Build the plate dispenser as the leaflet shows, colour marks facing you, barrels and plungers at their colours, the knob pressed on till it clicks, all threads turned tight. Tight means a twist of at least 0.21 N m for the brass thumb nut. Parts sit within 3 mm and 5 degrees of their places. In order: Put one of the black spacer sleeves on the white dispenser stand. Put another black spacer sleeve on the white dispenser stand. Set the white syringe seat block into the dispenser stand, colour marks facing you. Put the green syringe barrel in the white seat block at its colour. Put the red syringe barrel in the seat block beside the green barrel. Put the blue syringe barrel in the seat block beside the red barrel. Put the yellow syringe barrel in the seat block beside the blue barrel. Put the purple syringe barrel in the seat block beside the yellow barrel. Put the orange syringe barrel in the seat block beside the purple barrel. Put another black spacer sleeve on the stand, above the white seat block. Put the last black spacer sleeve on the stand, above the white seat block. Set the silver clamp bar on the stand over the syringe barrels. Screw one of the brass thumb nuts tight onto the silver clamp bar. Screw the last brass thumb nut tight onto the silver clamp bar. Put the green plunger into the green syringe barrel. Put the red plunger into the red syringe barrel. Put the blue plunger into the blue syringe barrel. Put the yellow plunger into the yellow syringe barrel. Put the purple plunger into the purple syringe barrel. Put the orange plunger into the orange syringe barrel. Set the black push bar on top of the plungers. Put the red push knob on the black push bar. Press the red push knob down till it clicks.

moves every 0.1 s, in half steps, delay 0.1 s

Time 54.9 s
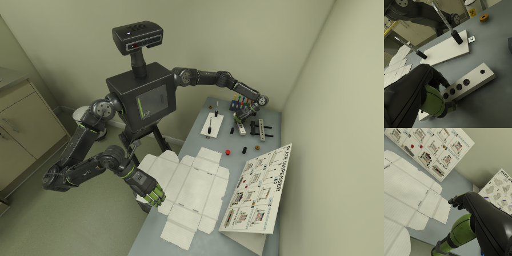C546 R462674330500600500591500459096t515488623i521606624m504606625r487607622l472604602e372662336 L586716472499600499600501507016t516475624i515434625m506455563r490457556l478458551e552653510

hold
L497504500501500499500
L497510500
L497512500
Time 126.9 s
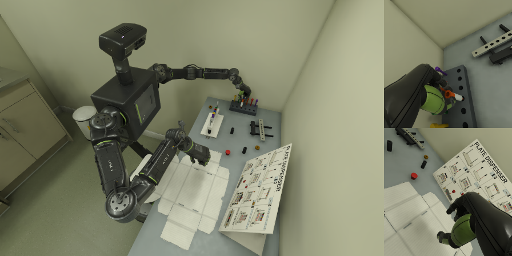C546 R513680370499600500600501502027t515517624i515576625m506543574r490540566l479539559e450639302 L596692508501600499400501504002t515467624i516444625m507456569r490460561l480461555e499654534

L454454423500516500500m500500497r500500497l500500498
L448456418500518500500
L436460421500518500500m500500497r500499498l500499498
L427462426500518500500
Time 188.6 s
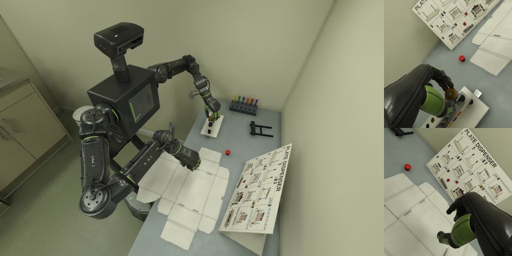C546 R501680364499600500599501489027t515517624i515576625m506543574r490540566l479539559e431639305 L533685452500600499424501565023t515474624i524436625m507435625r490460566l479461559e496642543

Lt500497500i500501500m500501500
Lt501486497i499505498m499505498r500499498l500500498
R497498500 Lt502477494i498509497m499508496r500500497
Lt502476492i498511496m499510495l501500497
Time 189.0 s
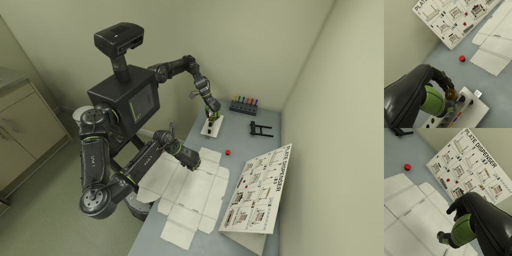C546 R501680364499600500599501489027t515517624i515576625m506543574r490540566l479539559e431639305 L533685452500600499424501565020t515472624i524437625m506437625r490460564l479461558e496642543

Li498512496m500512495r500500497l501499497
Li498513496r500500497
Lt500485496i499509497m500508497l500500498
Lr500500497l500500498
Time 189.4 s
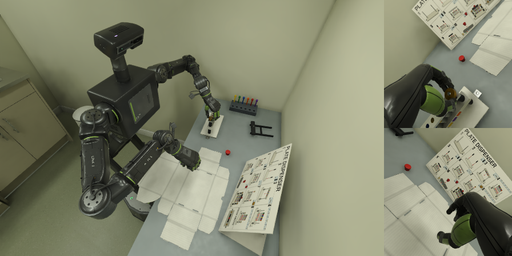C546 R501680364499600500599501489027t515517624i515576625m506543574r490540566l479539559e431639305 L533686452500600499424501564019t516471624i523438625m507437625r490460561l479460555e496642543

L499496501500502500500l500500498
L499496501500516500500r500499497l500499498
L497498500500530500500
L497498500500536500500t500481494i498510497m499509497r500499498l500499498
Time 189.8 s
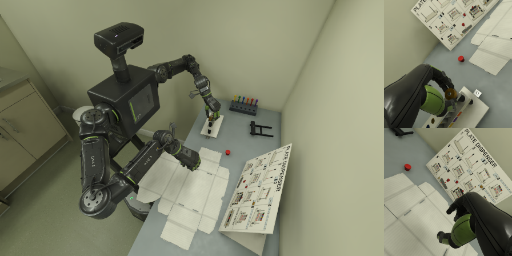C546 R501680364499600500599501489027t515517624i515576625m506543574r490540566l479539559e431639305 L533686452500600499431500573019t516472624i524438625m506437625r490459558l478460553e496639544

L499496501500538500500t500479493m499510496r500499499
L499496501500538500500i498511496r500499499l500499499
L497498500499538499500t499477492i498513495m500511495r500499499
L497498500499538499500m500510496r500499499
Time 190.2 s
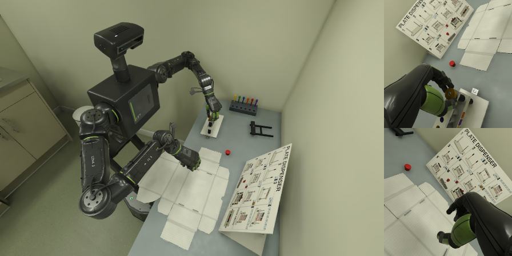C546 R501680364499600500599501489027t515517624i515576625m506543574r490540566l479539559e431639305 L533685452500600499452501588019t517472624i523437625m505438625r490459557l478459551e495636545

L497496500500538500500i499513496r499499499
L499496499500538500500r499499499
L497498500500538500500
L497496500500538500500
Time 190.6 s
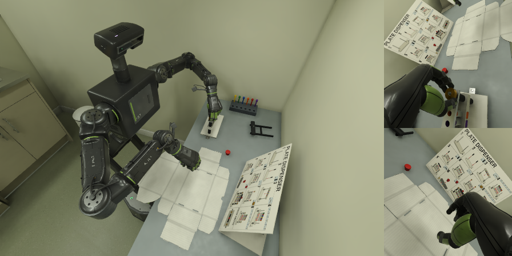C546 R501680364499600500599501489027t515517624i515576625m506543574r490540566l479539559e431639305 L534685452500600499482501598018t517471624i524437625m505439625r490457556l478458551e496640543

L496496499501538499500
L496498499501540499500t497478492i497514495
L496498502500540500500
L496496502500538500500
